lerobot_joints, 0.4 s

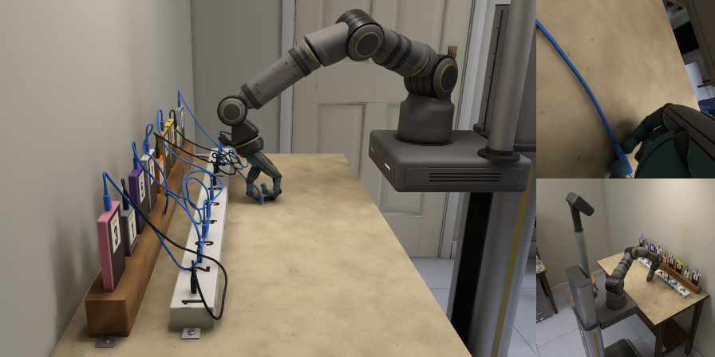R joints -34 61 -26 71 36 79 159, 476 173 822, 18 31 -93, -94 -23 -25, 4, tips 15 27 91, 15 51 91, 5 36 62. Torso joints 564. Base. Camera 496 1228 1243, -3 -94 -33, -100 3 1
{"j1.pos": -33.6, "j2.pos": 61.0, "j3.pos": -26.1, "j4.pos": 71.3, "j5.pos": 35.9, "j6.pos": 79.0, "j7.pos": 159.3, "grip.pos": 5, "thumb_x.pos": 14.8, "thumb_y.pos": 27.3, "thumb_z.pos": 90.9, "index_x.pos": 15.1, "index_y.pos": 50.9, "index_z.pos": 90.9, "middle_x.pos": 5.4, "middle_y.pos": 36.2, "middle_z.pos": 62.0, "t1.pos": 564.2, "forward.pos": 0.0, "left.pos": 0.0, "turn_left.pos": 0.0}

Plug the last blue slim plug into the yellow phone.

{"j1.pos": -33.5, "j2.pos": 61.0, "j3.pos": -26.2, "j4.pos": 70.8, "j5.pos": 35.9, "j6.pos": 79.3, "j7.pos": 159.5, "grip.pos": 0, "thumb_x.pos": 14.8, "thumb_y.pos": 31.3, "thumb_z.pos": 88.9, "index_x.pos": 15.1, "index_y.pos": 47.9, "index_z.pos": 89.9, "middle_x.pos": 5.5, "middle_y.pos": 36.2, "middle_z.pos": 57.8, "t1.pos": 564.1, "forward.pos": 0.0, "left.pos": 0.0, "turn_left.pos": 0.0}
